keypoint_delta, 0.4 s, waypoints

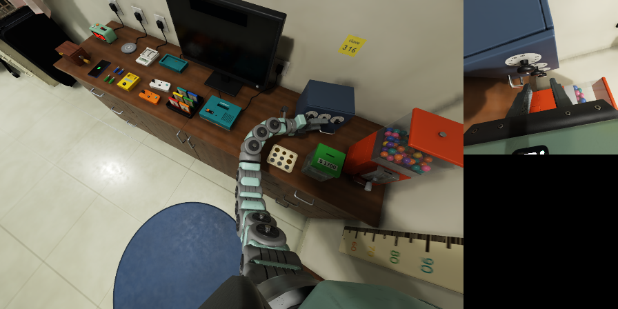R 414 618 392, 98 13 15, 14 -99 -3, 39. Base. Camera 742, 0 93 36, 100 0 0

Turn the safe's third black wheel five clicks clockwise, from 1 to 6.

R518535498514456497491455503 B500500500
